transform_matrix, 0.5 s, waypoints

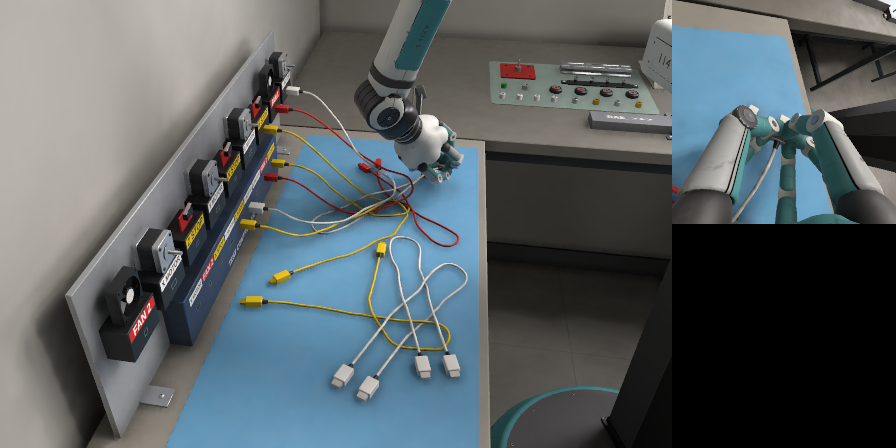R 369 -330 47, -61 -33 -72, -27 94 -21, 8, tips 0 -11 140, 6 -3 138, 7 8 140, -3 14 142, -13 -12 142. Camera 723 708 688, -10 -80 -59, -99 14 -1
matrix: -0.747 -0.267 -0.609 0.369 -0.063 0.940 -0.334 -0.330 0.662 -0.211 -0.719 0.047; gripper: 0.008; thumb: 0.000 -0.011 0.140; index: 0.006 -0.003 0.138; middle: 0.007 0.008 0.140; ring: -0.003 0.014 0.142; little: -0.013 -0.012 0.142

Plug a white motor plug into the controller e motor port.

matrix: -0.583 -0.720 -0.377 0.425 -0.346 0.639 -0.687 -0.310 0.735 -0.270 -0.622 0.098; gripper: 0.000; thumb: 0.000 -0.003 0.134; index: -0.005 0.001 0.129; middle: -0.004 -0.005 0.129; ring: 0.003 -0.008 0.126; little: 0.005 0.006 0.127
